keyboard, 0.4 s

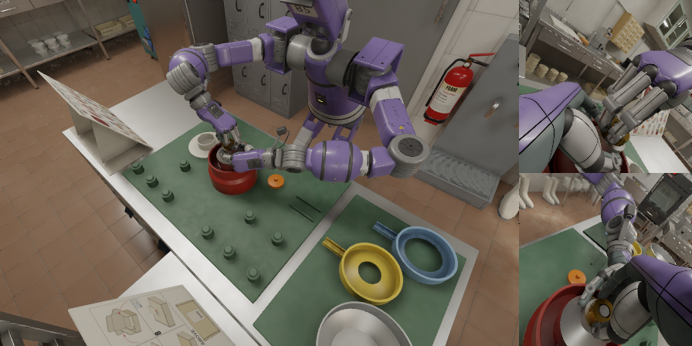R -119 541 582, 0 100 0, 84 0 -54, 31, tips 15 24 124, 24 69 125, 6 70 125, -10 40 66. L -116 567 578, -57 29 77, 80 0 59, 26, tips 15 -18 124, 15 -74 126, 6 -45 65, -10 -42 58. Base. Camera 1585, -3 77 64, 100 4 0

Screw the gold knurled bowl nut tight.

R> d1 e38 x17 thumb 1 12 -4 index 0 -8 -1 middle 0 -5 -2 ring 0 0 -4 L> x15 index 1 1 0 middle 0 0 -1
